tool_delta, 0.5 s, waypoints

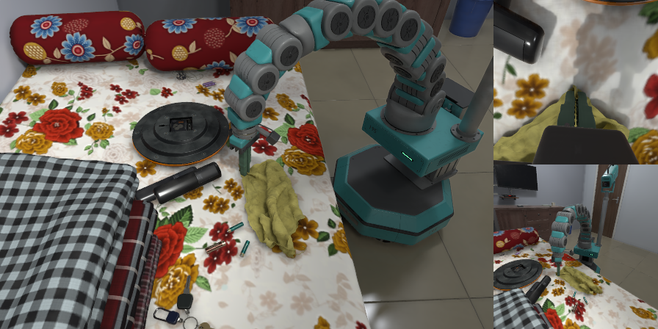R -10 757 746, -1 100 0, 58 0 81, 2. Camera 771, -1 70 71, 100 1 0

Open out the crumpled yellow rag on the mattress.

R484499465500500500498
